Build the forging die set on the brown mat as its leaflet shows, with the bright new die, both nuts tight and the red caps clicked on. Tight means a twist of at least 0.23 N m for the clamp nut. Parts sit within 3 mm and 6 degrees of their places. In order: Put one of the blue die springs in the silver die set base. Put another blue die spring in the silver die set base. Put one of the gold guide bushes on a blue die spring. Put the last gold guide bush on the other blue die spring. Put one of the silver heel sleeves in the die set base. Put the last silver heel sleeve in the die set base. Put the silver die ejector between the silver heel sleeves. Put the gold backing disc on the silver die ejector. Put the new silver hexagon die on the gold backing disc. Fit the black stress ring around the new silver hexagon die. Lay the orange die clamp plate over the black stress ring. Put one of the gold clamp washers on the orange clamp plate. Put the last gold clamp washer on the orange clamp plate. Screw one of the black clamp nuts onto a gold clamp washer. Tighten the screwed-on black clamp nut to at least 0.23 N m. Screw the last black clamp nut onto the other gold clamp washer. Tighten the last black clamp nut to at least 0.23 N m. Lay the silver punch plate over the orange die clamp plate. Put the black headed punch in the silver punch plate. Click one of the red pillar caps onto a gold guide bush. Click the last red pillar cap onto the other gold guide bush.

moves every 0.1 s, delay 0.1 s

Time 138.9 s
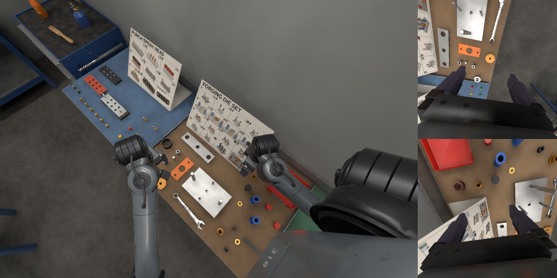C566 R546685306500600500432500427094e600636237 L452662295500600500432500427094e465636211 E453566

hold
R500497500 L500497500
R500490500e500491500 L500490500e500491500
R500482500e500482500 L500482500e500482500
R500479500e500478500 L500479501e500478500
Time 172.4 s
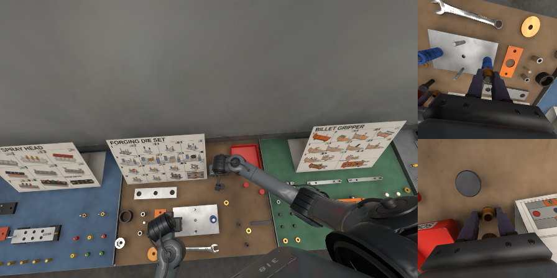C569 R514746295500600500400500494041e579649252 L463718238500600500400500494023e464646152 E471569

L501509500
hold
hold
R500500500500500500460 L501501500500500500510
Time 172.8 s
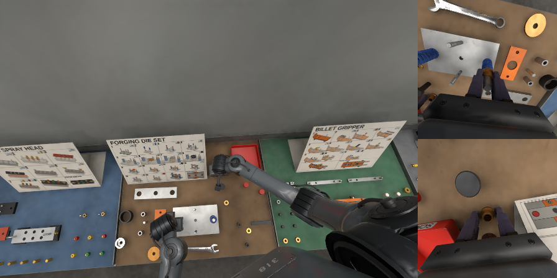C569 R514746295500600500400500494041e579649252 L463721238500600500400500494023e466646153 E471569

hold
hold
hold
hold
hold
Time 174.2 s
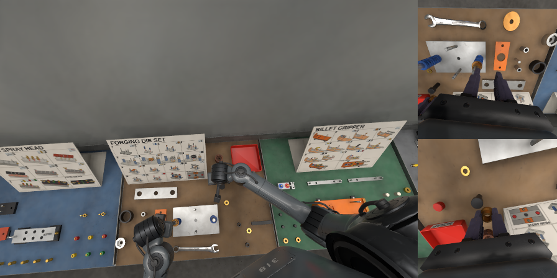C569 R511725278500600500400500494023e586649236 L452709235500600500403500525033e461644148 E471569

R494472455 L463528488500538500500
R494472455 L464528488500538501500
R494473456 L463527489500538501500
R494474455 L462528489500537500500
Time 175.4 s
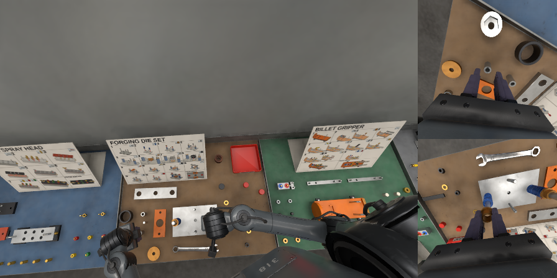C569 R506706240500600500400500494023e595646233 L420732226500600500469500595033e474647160 E471569

hold
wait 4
R500505500 L500512500
R500511501 L499524501
R500512501 L499526501
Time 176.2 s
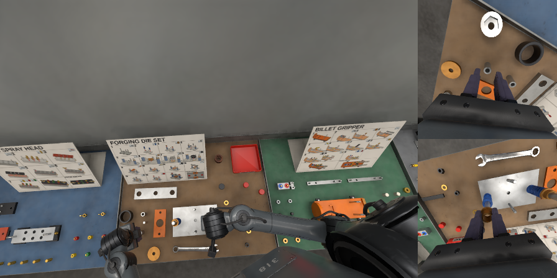C569 R506707240500600500400500494023e595646234 L420736226500600500468500595033e472647161 E471569

R500512500 L500522500
R500519499 L501513499
R500525501 L500504500
R500523500
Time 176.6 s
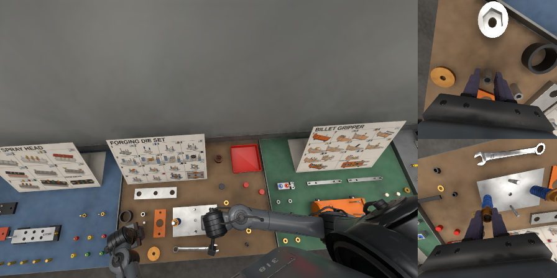C569 R506715240500600500400500494023e594647239 L420744226500600500468500595033e470648163 E471569

R500517500 L500500500
R500509500
hold
hold
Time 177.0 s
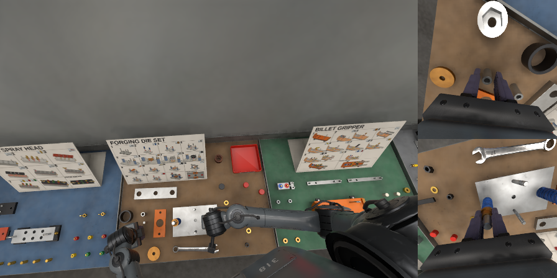C569 R506721240500600500400500494023e593647241 L420744226500600500468500595033e470648162 E471569

R500501500500500500510 L500500500500500500467
hold
hold
hold
hold
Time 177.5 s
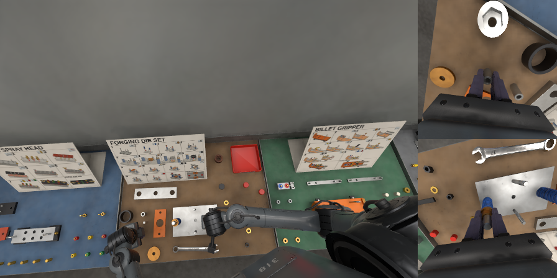C569 R506721241500600500400500494023e593647241 L420744226500600500468500595019e470648162 E471569

hold
hold
hold
hold
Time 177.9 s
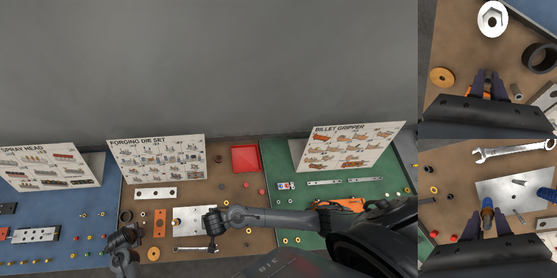C569 R506721241500600500400500494033e593647241 L420744226500600500468500595019e470648162 E471569

hold
R500483500500500500505 L503486500500499500500
R501467499 L509473500500498500500
R510462496 L523470500500495500500
R521468494e519493481 L536473501500490500500
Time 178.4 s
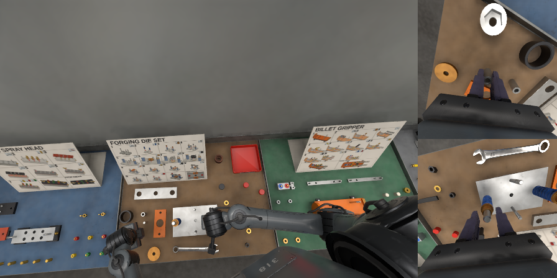C569 R506712240499600500400499494038e597646235 L423736226500600500466500594019e475646158 E471569

R533492491e529489498 L545478501500486499500
R539517488 L545481501500485499500
R540531487 L544483502500484500500
R538536488 L541483502500483500500
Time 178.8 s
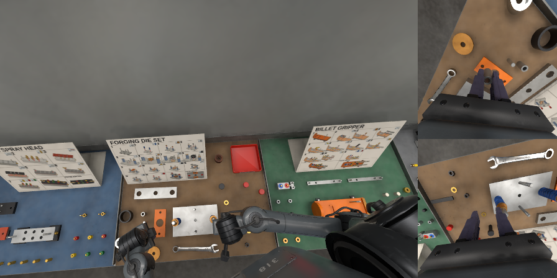C569 R521711235500600500400500494038e609640244 L442726227500600500447500585019e476642147 E471569

R537538488 L539484501500483500500
R539539489 L541486502500483499500
R539538489 L542488501499483499500
R537536489 L543489502499483499500e470505505
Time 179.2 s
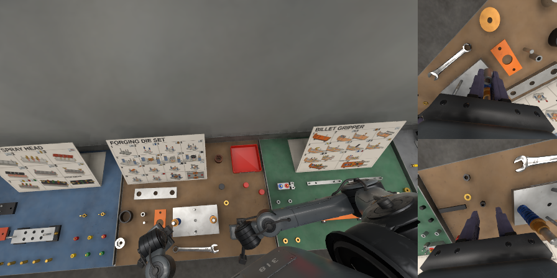C569 R537728230500600501400500494038e613634261 L460719227500600501427500568019e466641141 E471569

R529531491 L545492501500484500500e470507513
R521523494 L546494501500485500500e472509520
R511512496 L538496500499489500500e478509522
R503504499 L528498501499493499500e487507519
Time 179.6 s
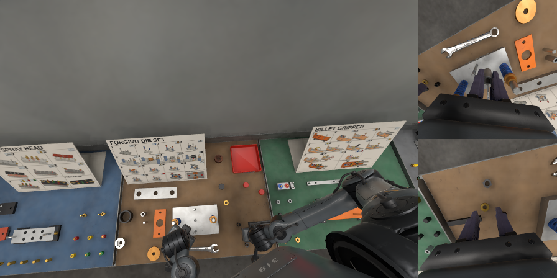C569 R549740227500600500400500494038e614634263 L479716227500600500413499549019e453644149 E471569

L515499501e495504510
L505500500500499500500e500501503
Le502499499
hold
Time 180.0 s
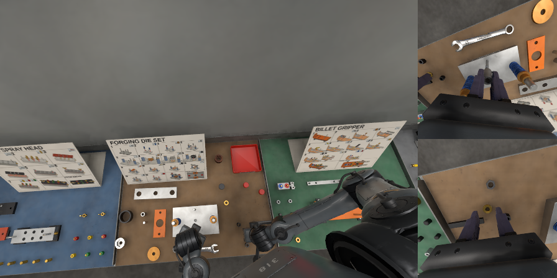C569 R548743228500600500400500494038e613636264 L485718228500600500410500544019e452647152 E471569

hold
hold
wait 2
L500506501
L499512501
